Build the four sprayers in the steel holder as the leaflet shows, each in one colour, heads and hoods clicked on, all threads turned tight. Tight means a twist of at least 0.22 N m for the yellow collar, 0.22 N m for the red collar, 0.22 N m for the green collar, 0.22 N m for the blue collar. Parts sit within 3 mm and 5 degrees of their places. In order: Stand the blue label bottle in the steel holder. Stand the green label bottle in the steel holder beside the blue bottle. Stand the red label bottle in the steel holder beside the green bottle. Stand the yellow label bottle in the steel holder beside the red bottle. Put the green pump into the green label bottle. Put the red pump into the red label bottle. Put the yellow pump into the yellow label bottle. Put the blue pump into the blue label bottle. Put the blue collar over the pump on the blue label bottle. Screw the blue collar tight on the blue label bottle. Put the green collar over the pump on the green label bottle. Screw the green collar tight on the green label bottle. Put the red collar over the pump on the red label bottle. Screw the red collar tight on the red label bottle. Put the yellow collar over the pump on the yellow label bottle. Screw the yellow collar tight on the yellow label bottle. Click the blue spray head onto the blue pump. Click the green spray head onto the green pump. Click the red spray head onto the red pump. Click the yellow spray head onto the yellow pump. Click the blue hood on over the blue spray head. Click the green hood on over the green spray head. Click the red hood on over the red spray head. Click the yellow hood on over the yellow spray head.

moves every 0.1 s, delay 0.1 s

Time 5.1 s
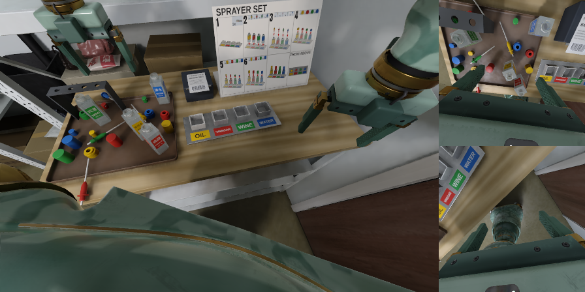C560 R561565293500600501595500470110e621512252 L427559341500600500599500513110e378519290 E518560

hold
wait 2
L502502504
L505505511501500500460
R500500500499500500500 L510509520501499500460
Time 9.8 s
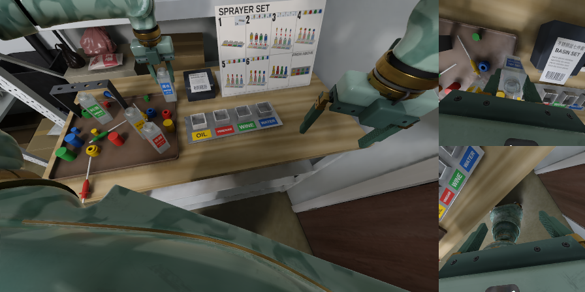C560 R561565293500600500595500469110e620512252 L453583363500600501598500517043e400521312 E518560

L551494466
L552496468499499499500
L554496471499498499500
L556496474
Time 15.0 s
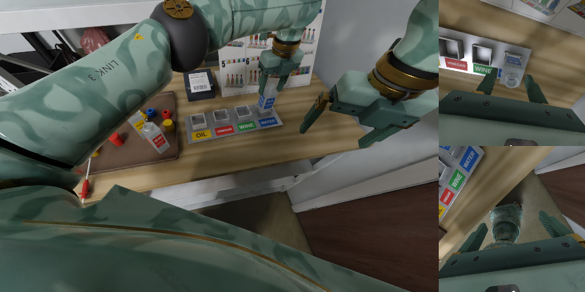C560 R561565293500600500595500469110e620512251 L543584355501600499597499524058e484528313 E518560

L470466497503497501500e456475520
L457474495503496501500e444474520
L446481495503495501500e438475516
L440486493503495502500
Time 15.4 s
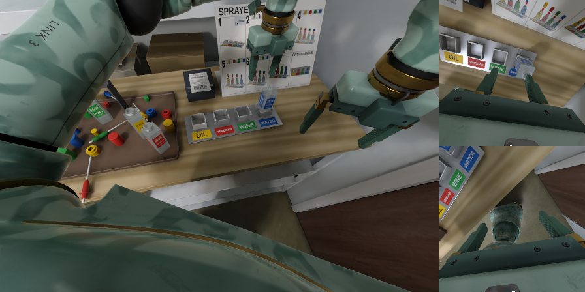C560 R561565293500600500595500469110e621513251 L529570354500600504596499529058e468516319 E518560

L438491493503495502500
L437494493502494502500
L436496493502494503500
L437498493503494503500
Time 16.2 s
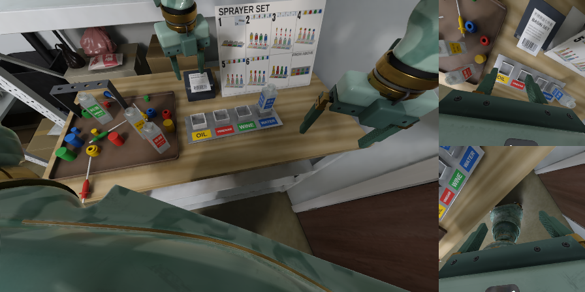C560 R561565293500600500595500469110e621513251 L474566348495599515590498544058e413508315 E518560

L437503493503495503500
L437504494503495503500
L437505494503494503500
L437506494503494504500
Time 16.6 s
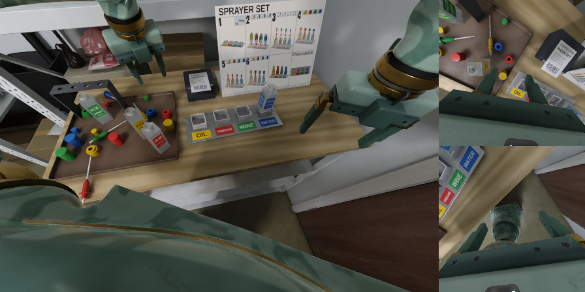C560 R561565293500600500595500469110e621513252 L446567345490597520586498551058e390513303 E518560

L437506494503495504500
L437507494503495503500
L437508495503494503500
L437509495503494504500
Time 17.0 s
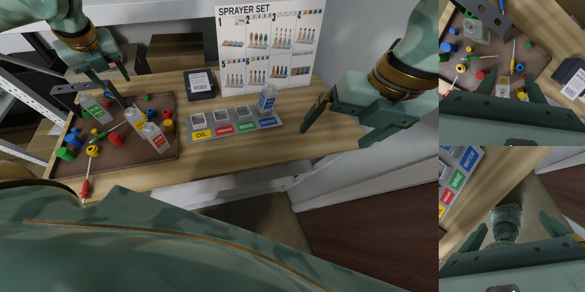C560 R561565293500600500595500469110e621512252 L419570343485596524582498558058e374526285 E518560

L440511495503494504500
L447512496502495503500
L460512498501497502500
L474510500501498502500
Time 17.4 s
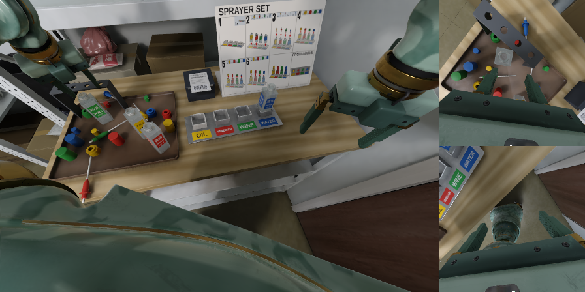C560 R561565293500600500595500469110e621512252 L394575341480594526577499564058e367538269 E518560

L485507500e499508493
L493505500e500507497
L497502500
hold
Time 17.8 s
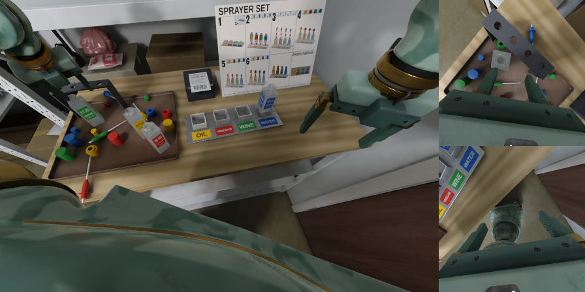C560 R561565292500600500595500469110e620512251 L389578341478594526576500565058e366542265 E518560

hold
L500500500
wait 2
L494499496500499500500
L488500494
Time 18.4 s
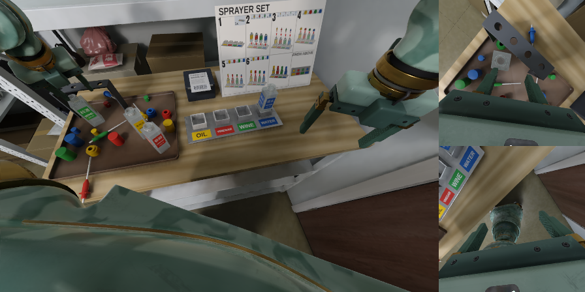C560 R561565293500600500595500469110e620512252 L388578341478594526576500565058e366542265 E518560

L484505494501499500500
L483511495
L486520500
L491526506e501507498
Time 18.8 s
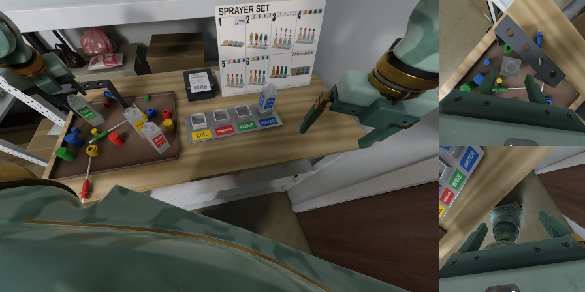C560 R561565293500600500595500469110e621512252 L381582339478594526575499566058e366546260 E518560

L494523507e501506500
L496517504e501503501
L498510502e500501499
L499505501e501501502
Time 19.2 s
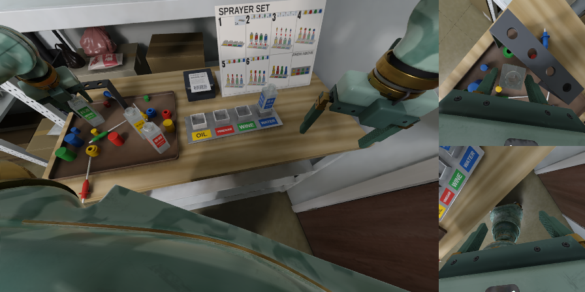C560 R561565293500600500595500469110e621512251 L379591341477594526575500566058e366548259 E518560

hold
L500501500
L500500500500500500477
hold
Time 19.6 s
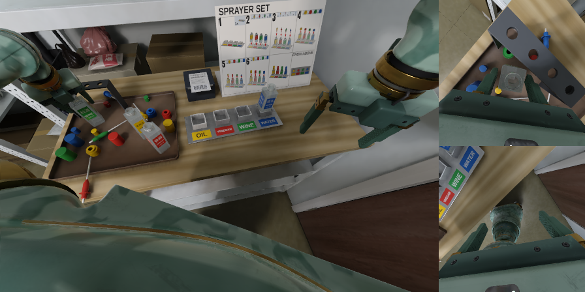C560 R561565293500600500595500469110e620512252 L379592341477594526575500566058e366548259 E518560

hold
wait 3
L500495499
L500489499
L501480498
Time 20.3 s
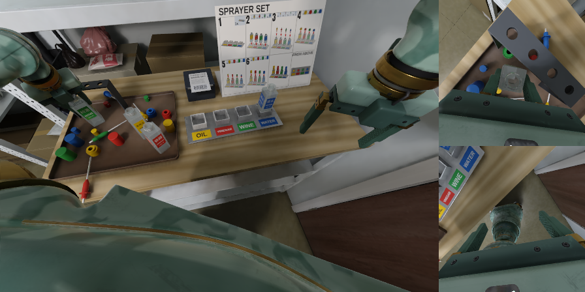C560 R561565293500600500595500469110e621512252 L379591341477594526575500566043e366548260 E518560

L504469497
L510458492e500493506
L517453489
L533462492499502500500
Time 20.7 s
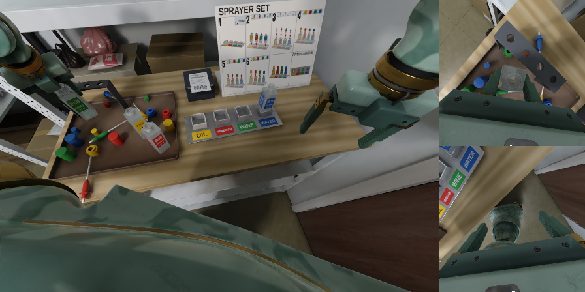C560 R561565293500600500595500469110e621512252 L381579339478594527575499566043e366546261 E518560

L549475497499505500500
L558484502499506500500
L561489503499506500500
L563492503500506500500
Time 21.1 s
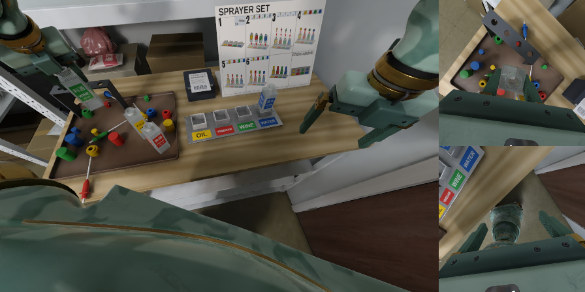C560 R561565293500600500595500469110e620512252 L400566338479594528579500562043e367536271 E518560

L564494503500506499500
L563496504500506499500e527470541
L563497505500506499500e533468541
L563498505500506499500
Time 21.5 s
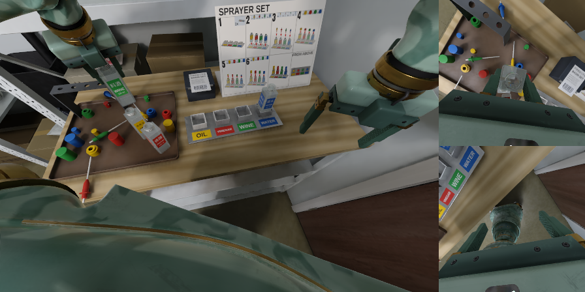C560 R561565293500600500595500469110e620512252 L428563341481594529584500554043e377524289 E518560

L564500505500506499500
L564500505500506499500
L564502504500506499500
L564503505500506499500
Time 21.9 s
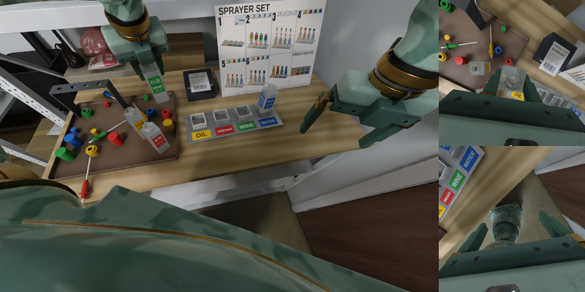C560 R561565292500600500595500469110e620512251 L455562343483594530588501547043e396512306 E518560

L564504506500507499500
L563507506500506499500
L563508506501506499500
L563510505501507499500
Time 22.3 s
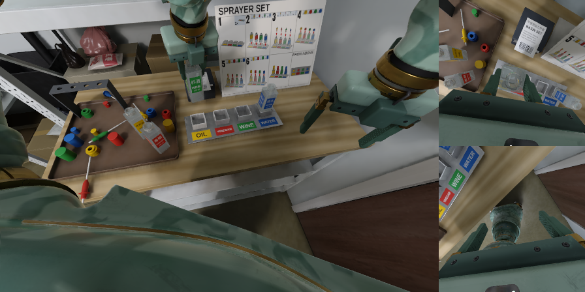C560 R561565292500600500595500469110e620512251 L483565346486594531592501539043e420508318 E518560

Re500500500 L562514505501506498500e554515511
L558519506501506498500
L552523505500506499500
L537523503501505499500
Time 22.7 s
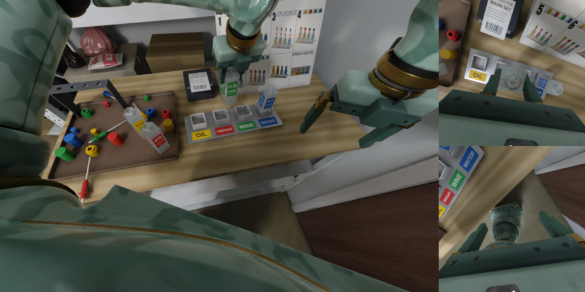C560 R561565292500600500595500469110e620512251 L510571349489594532595500531043e445513323 E518560

L522521501501503499500
L510515501
L503509501
L501504500
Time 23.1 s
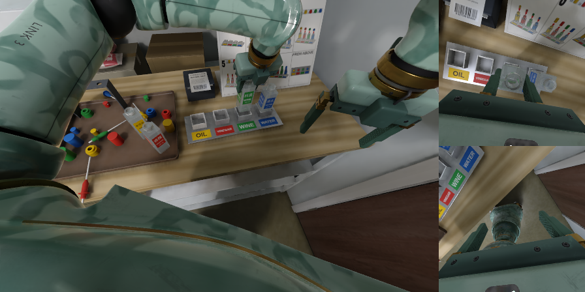C560 R561565292500600500595500469110e620512251 L521580350491594533597500526043e455519323 E518560

hold
L500500499
L500500499500501500500
hold
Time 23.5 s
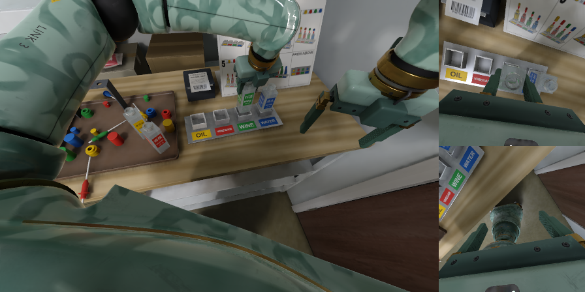C560 R561565292500600500595500469110e620512251 L522581351491594533597500526043e455520323 E518560

hold
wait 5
L499499499
hold
L499499500
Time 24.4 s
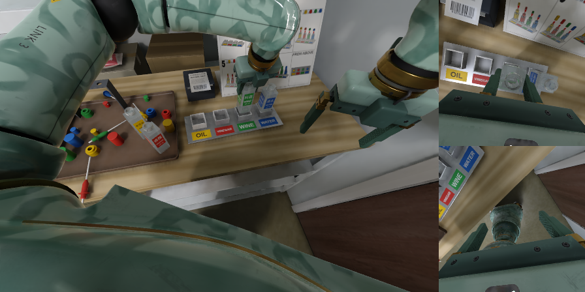C560 R561565292500600500595500469110e620512251 L521581350492594533597500525043e455520323 E518560

hold
hold
L500503500
L501508500501501500500
L501511500
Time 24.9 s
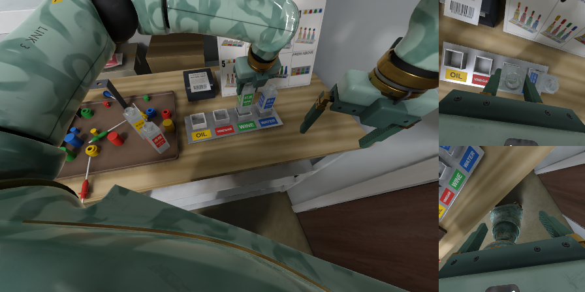C560 R561565292500600500595500469110e620512251 L521582351492594533597500525043e455521323 E518560

L500512500
L499512499
L499512499
L499509500
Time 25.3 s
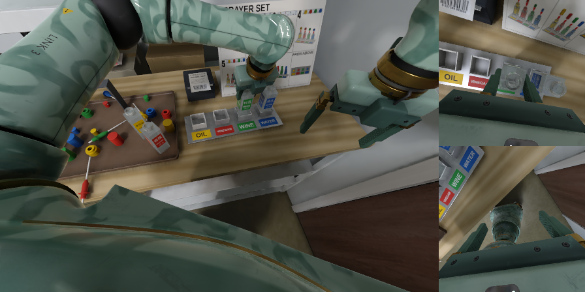C560 R561565292500600500595500469110e620512251 L522588351492594534597499524043e455524324 E518560

L500505500
L500502499
hold
hold
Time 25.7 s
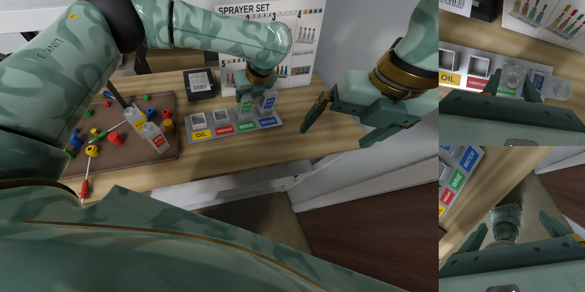C560 R561565292500600500595500469110e620512251 L522590351492594534597500524043e456526324 E518560

hold
L499499500500500500515
hold
hold
hold
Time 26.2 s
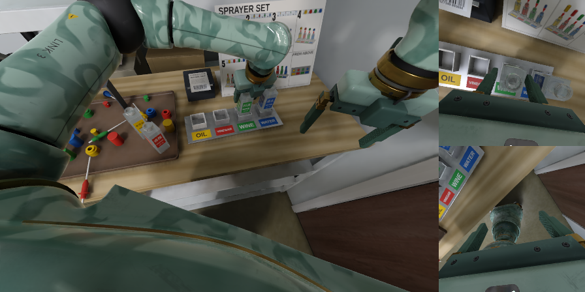C560 R561565292500600500595500469110e620512251 L522590351492594534597500524058e456526324 E518560

L501496498
L501490495
L501479492
L502466488
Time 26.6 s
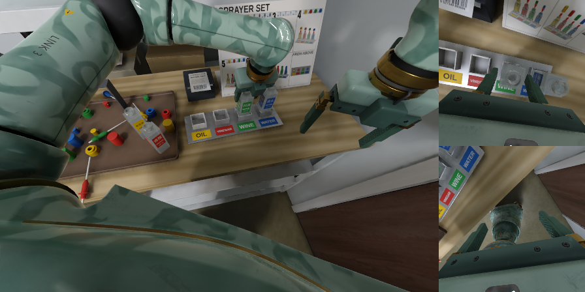C560 R561565292500600500595500469110e620512251 L522587349492594534597500524058e456524324 E518560

L496465484499498500500
L484474482497496500500
L468484481495493499500
L453491478494490499500
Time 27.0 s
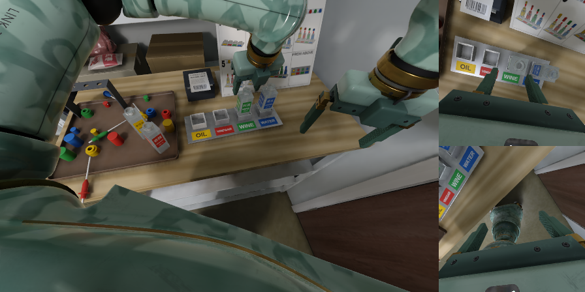C560 R561565292500600500595500469110e620512251 L518574342492595531596499528058e452514322 E518560

L445496475493488498500e449491498
Re499499500 L442499474492486498500e444496495
L441501475492486498500
L441502475492487497500
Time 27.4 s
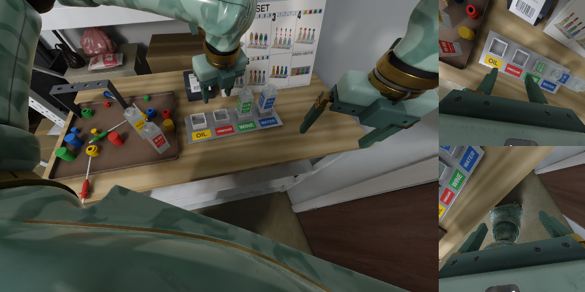C560 R561565293500600500595500469110e620512251 L494573332491597520589499545058e431510321 E518560

L441503475492487497500
L441504475492486497500
L442505476493487496500
L444506476493487496500
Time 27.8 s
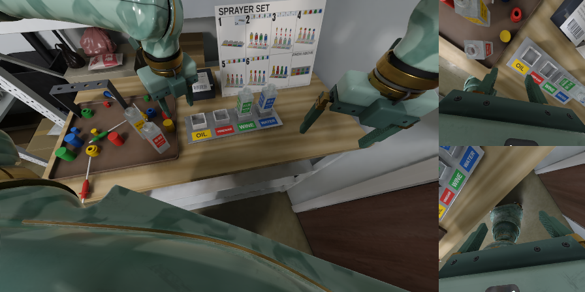C560 R561565293500600500595500469110e620512251 L468575321495600508578499562058e403512312 E518560

L452507479494489497500
L465507485496492498500
L477507490497495499500
L488505495498497500500
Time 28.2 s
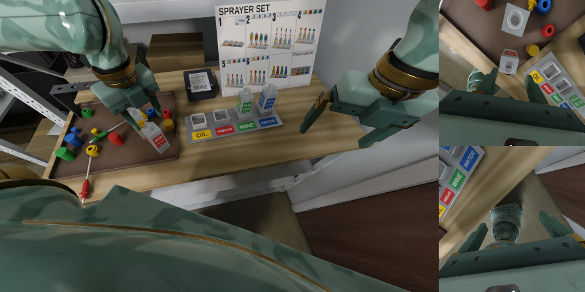C560 R561565293500600500595500469110e621512252 L450578313500600501569499573058e382521295 E518560

L495503498
hold
hold
hold
hold
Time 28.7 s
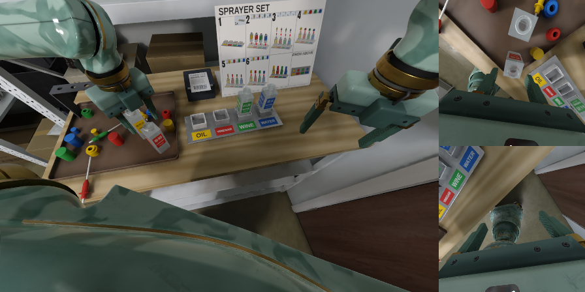C560 R561565293500600500595500469110e620512251 L448579312500600500567500574058e379524292 E518560

hold
L501505501
L501511502
L501519501
L501526500
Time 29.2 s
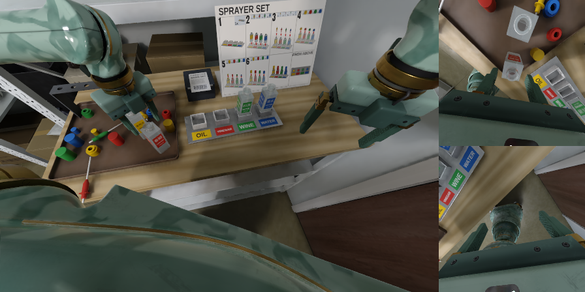C560 R561565293500600500595500469110e620512251 L448582313500600500567500574058e379524293 E518560

L500523499
L500516499
L500510500
L500506500
